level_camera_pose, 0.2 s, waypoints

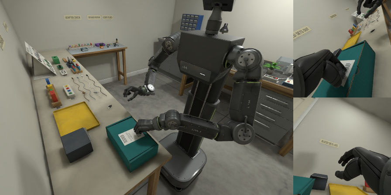R -96 470 675, -52 34 -79, -53 -85 -2, 21, tips 12 22 105, 20 56 105, 5 57 105, -8 34 56, -18 33 50. L -18 540 471, -37 93 5, 92 37 -14, 0, tips 18 -37 68, 14 -40 105, 6 -37 62, -9 -34 56, -19 -33 50. Base. Camera 627, 3 57 82, 100 -4 0
R476618419448534421447415498021t500500500i500500500m500500500r500500500l500500500 L496635368463593505592537486000t500500500i500500500m500500500r500500500l500500500 B500500500

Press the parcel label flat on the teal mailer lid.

R476618419448534422447415498022m500499500 L495635368463593505592537486000t500499500r500500501
